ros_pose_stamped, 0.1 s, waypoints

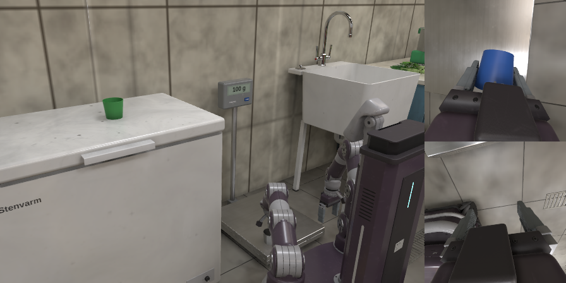R 289 -346 308, -1 1 -100, 0 -100 -1, 94. L 524 -236 178, 21 -51 -84, -95 10 -30, 71. Camera -623 989 1284, 76 -54 -36, -58 -82 0
right_pose: {position: {x: 0.2888, y: -0.3463, z: 0.3082}, orientation: {x: -1.000, y: -0.001, z: 0.003, w: 0.004}}
right_gripper: {position: 0.0940}
left_pose: {position: {x: 0.5242, y: -0.2361, z: 0.1785}, orientation: {x: 0.613, y: -0.736, z: 0.274, w: 0.083}}
left_gripper: {position: 0.0707}

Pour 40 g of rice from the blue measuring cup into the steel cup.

right_pose: {position: {x: 0.2888, y: -0.3464, z: 0.3082}, orientation: {x: -1.000, y: 0.000, z: 0.001, w: 0.000}}
left_pose: {position: {x: 0.5240, y: -0.2362, z: 0.1793}, orientation: {x: 0.613, y: -0.733, z: 0.281, w: 0.091}}
left_gripper: {position: 0.0612}
